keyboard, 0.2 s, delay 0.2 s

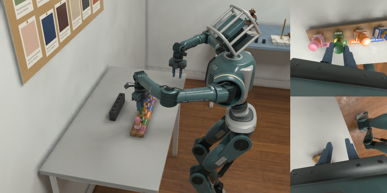R 216 1074 1949, 1 100 0, 91 0 -42, 35. L -31 1082 1575, 0 100 0, 54 0 84, 26. Base. Camera 1208, 0 54 84, 100 0 0

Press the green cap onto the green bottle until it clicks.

L> a1 f12 x26
